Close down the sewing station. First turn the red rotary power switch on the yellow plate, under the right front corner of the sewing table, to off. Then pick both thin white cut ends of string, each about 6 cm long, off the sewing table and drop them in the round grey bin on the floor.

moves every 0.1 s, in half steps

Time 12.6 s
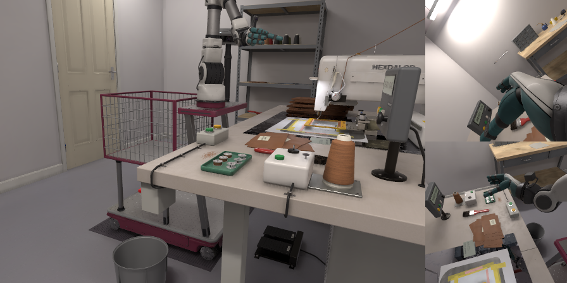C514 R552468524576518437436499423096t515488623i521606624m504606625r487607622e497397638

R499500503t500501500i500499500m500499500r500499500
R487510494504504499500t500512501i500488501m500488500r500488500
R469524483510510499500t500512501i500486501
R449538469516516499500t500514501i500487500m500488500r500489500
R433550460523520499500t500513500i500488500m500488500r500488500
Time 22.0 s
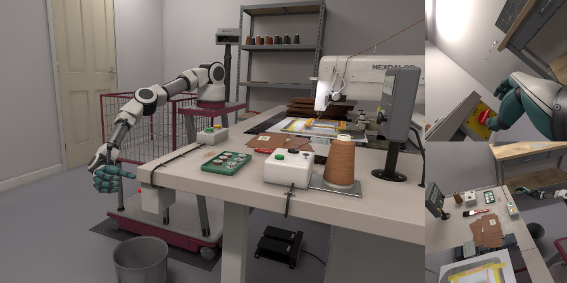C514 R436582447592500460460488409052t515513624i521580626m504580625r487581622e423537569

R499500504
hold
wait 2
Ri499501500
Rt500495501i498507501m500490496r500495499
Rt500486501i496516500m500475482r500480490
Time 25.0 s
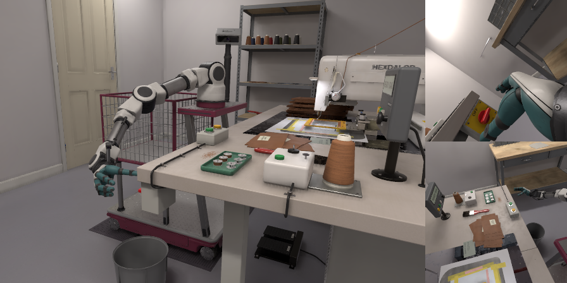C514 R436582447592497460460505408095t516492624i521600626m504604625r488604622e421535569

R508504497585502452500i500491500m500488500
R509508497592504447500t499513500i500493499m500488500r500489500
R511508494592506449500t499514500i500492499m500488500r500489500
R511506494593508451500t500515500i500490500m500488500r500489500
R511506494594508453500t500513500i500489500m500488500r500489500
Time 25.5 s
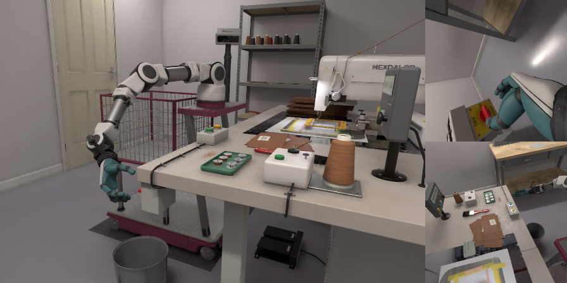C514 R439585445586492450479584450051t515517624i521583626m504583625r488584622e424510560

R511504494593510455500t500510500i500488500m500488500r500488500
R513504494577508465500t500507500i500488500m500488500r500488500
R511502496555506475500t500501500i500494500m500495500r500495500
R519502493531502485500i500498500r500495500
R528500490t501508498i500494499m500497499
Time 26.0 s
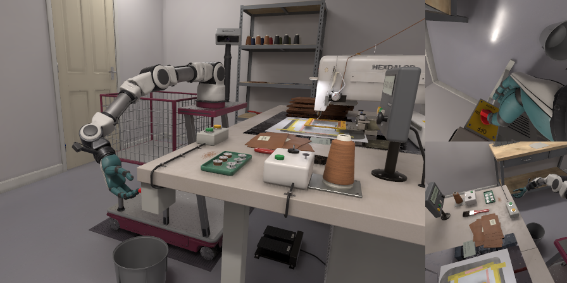C514 R442586443582500443500600500033t515523624i521571626m504571625r488571622e438511550

R536500488t500502500i500497500m500497500r500497500
R540500486t501511497i500492498m500496499
R537500485t500497501i500501500m500499500
R530498488
R519498493
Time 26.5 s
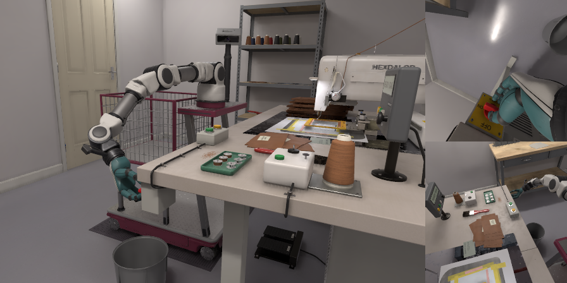C514 R451586439582500443500600500025t515527624i521567625m504568625r488569622e442510547

R513498495
R508500499
hold
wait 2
R501500502t500505500i500496500m500496500r500494500
R503500501
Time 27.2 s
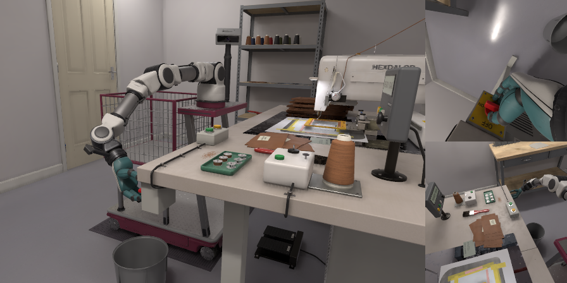C514 R453586438582500443500600500026t515526624i521567625m504567625r488568622e443510547

Rt500505500i500496500m500496500r500494500
Rt500504500i500496500m500496500r500494500
Rt500504500i500496500m500496500r500494500
Rt500504500i500495500m500496500r500494500
Rt499505500i500495500m500496500r500494500
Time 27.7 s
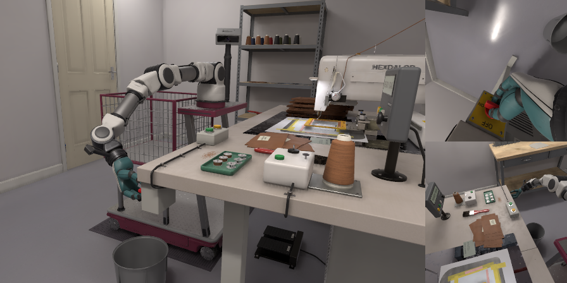C514 R453586438582500443500600500012t516533625i521560625m504560625r488557622e443510547

R501498502497500503500t499505500i500495500m500496500r500494500
R499500503477498512500t499500500i500495500m500496500
R498500501454494520500t500502499i500499500m500501500r500499499
R500500500433492532500t502518493i500491496m500496498
R500498500419492541500t504534484i499482491m501492496
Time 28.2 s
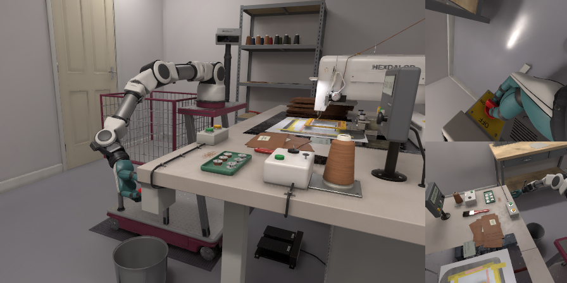C514 R453586438585495448487595470007t516535624i521558626m504557625r488552621e437507550

R498498501414492544500t505543476i499474487m501489495
R498498501413492547500t503540477i499472486e439586557
R498496501409492550500m500491495
R499496503409494550500
R499498503411496550500m500489494
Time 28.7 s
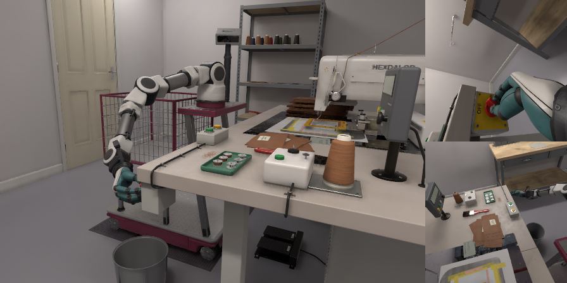C514 R453585438591496459462533413003t515539624i520559625m504556625r488553621e425528563

R499498504420500544500
R499500504447500529500
R499502504477500512500i499475488m502486493r500497499
hold
hold
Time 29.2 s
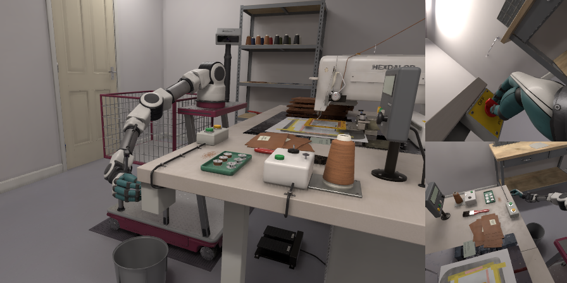C514 R453585439592500460460488409004t515539624i521558626m506557625r487552621e431542564

Rt504534482i499477489m499488494r500500501
Rt501515495i499490497m499495498r500501500
Rt500499500i500501500m500501500
Rt500497500i501503500m501503500r500503500
Rt500496500i500504500m501504500r500505500
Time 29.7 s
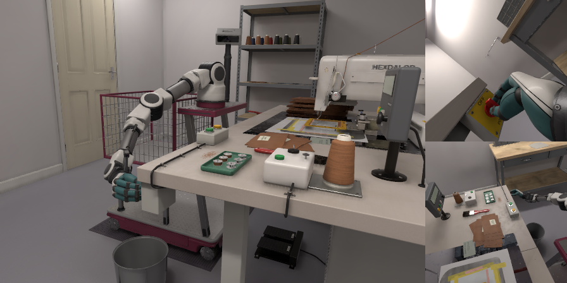C514 R453585439592500460460488409008t515536624i520560626m505559625r487553621e431542564

Rt500485499i500513499m500512499r500518500
Rt500477500i500521499m500517500r500522500
Rt500482500i501516499m499517500
Rr500511500
Ri500501500r500506500
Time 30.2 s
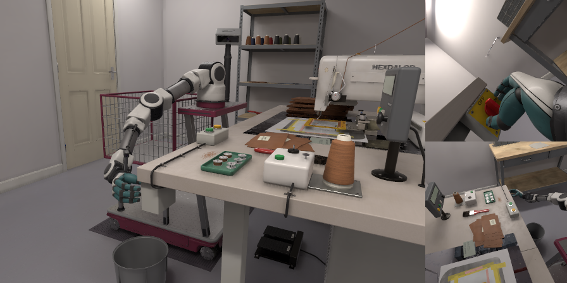C514 R453585439592500460460488409051t515514624i521581625m505579625r487577621e430542564

Rm499501500
hold
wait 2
R499498503
R487496506
R473492514
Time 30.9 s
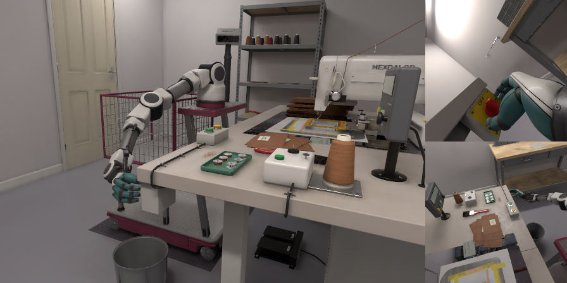C514 R452585439592500460460488409052t515513624i521580625m504580625r487581621e430542564

R457488521
R446486527
R448486526
R453488523
R469492515
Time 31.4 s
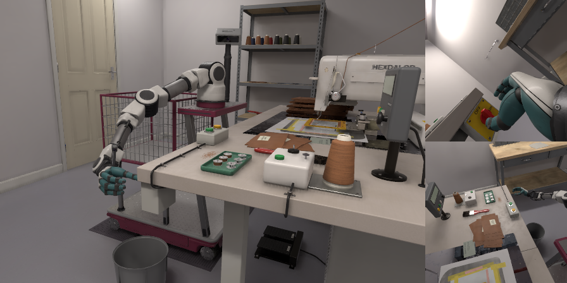C514 R440582444592500460460488409052t515513624i521580625m504580625r487581621e424539568

hold
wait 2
Ri500501501
Rt500495501i499506501m500492497r500496499
Rt500487501i497514501m501478485r501482491
Rt500480500i495519499m502469466r502462470
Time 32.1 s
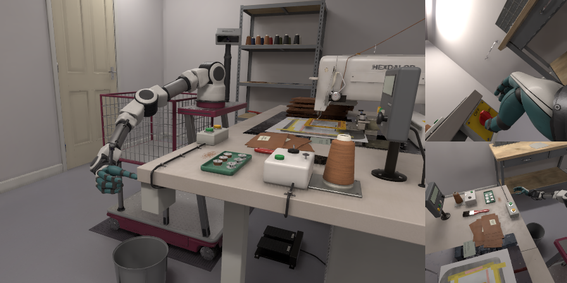C514 R439582445592500460460488409056t515507625i520588626m504569620r488573619e424538569

Rt501481498i496518497m502474456r502466453
Rt501488498m502487472r502482461
hold
Rm500500495r501499493
Rr500501495
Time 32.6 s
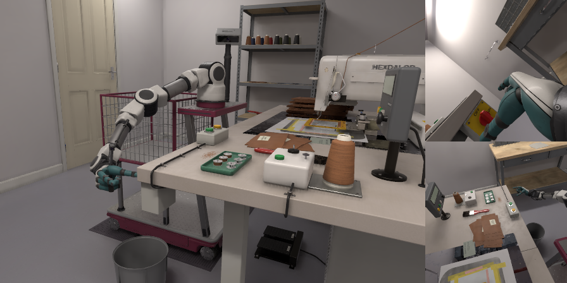C514 R439582445592500460460488409071t515488623i516606623m506543578r490539570e423538569

hold
Rm500500499
hold
hold
R504472499501496508500t499509501i499484501
R509442497502494518500t499511501i499481497
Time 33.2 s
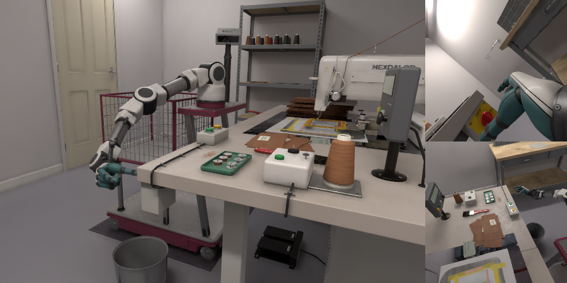C514 R439578445592504462462486408061t515494624i515595625m506544575r490541566e423536569

R513412495501490527500t500513500i500484493
R519400493503488533500t500510496i501487483
R525398493503486535500t500511490i501489487
R537404496502486535500t501512483i501490492
R547412496502486535500t501510486i501490498
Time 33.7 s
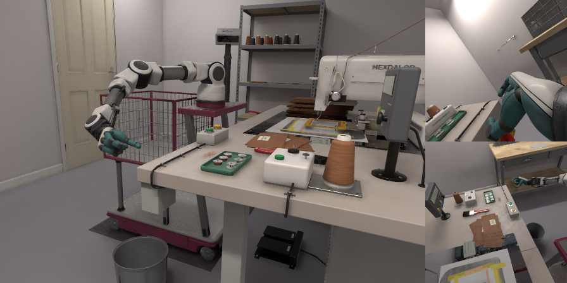C514 R446554443591532472478479405030t516514611i516573608m506544575r490541566e416507568

R556420498503486535500t501511492i501488500
R565428499504486537500t501511498i501490500
R574434500502486537500t501511499i500495500
R581442502502486535500t501508500i500497500
R590448503502488535500t500506500
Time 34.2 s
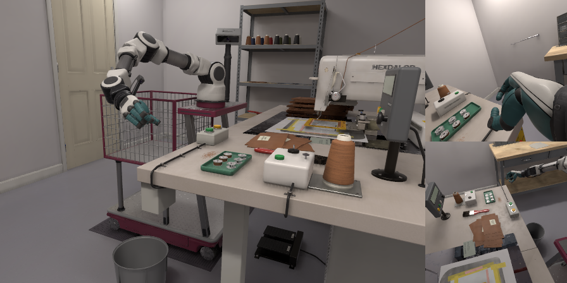C514 R465538443578560483497477403009t517529606i518562608m506543574r490541566e423479565

R594454504503488535500t500497500i501496499m500500499
R601458505503486535500t500505497i502490495m500500497r500500498
R608464505502486535500t500502500i500501500m499500500r500499500
R610470507502488535500m500500501r500500501
R610476507503488533500t500500501r500500501
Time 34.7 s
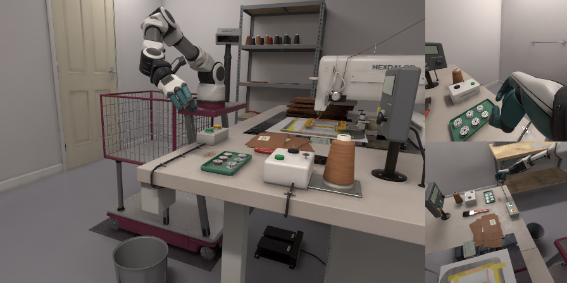C514 R492530444557582493515481403005t517532606i518561607m506543574r490540566e443455561

R611478508502488531500
R616480511502488531500
R613482514502488531500
R608486520502488531500
R608490526500488530500
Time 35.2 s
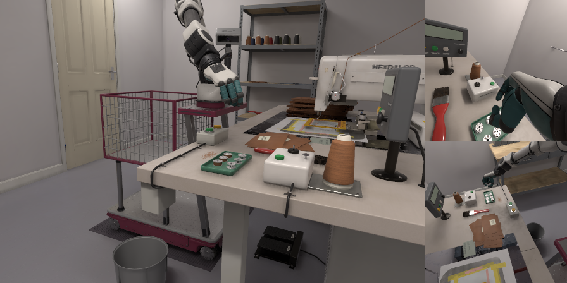C514 R521526448532595499530489405005t517532606i518562608m506543574r490540566e472440557

R609492534499488528500
R603496543498488526500
R600500552500488523500
R597502560498486520500
R589506567497488516500
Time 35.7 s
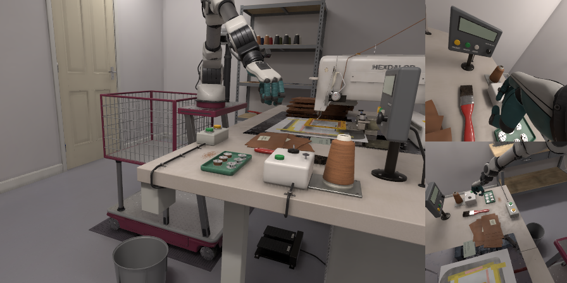C514 R547526460512599500542495410005t517532606i518562608m506543574r490540566e499430563

R583512575496488514500
R577516583496488512500
R566516587494488508500
R558518590496488506500
R554524596495488504500
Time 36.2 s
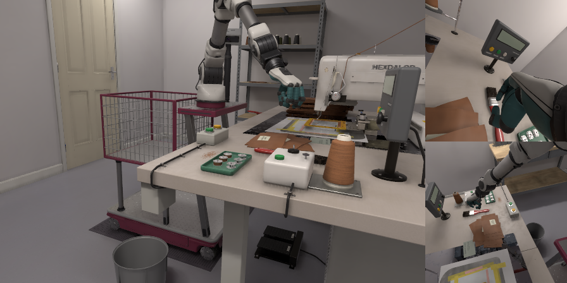C514 R565530483504600496552495415005t517532606i518562608m506543574r490540566e511423573

R546526598496490499500
R541526602495490498500
R537528601494490496500
R537528601494490496500
R534528600495490498500
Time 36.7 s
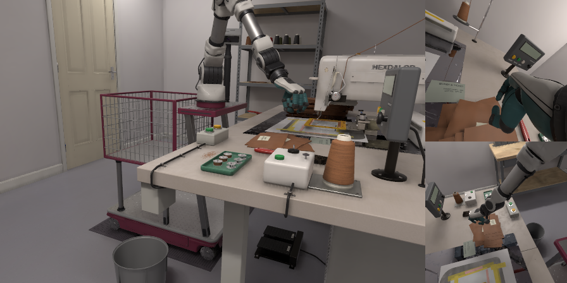C514 R576538509507599491559489420005t517532606i518562608m506543574r490540566e510418578

R538528603495490498500
R538528603494490496500
R536526598496490495500e511500502
R528522581497492497500e511502501
R521518562497494499500
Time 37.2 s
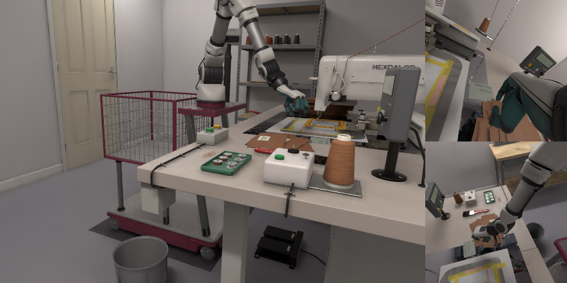C514 R585544532511599488565483426005t517532606i518562608m506543574r490540566e513418580

R514512542497496499500
R510508530
R504504518500498500500
R501502508500498500500
hold
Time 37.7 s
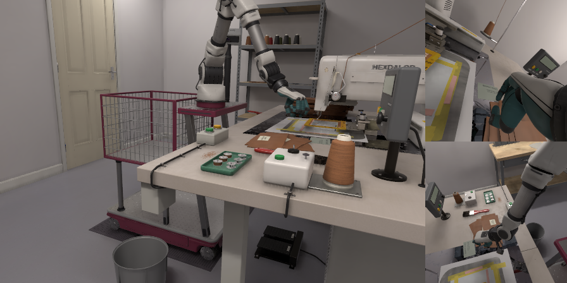C514 R587546537511598487567483427005t517532606i518562608m506543574r490540566e516418580

hold
R507516496503502501500t500501500i500499500
R516532490506506504500t500503499i500497499m500500498r500500498
R523548486509508508500t500501500i500499500m500500501r500500499
R526556483509508508500t500503499i500498499m500500499r500500499
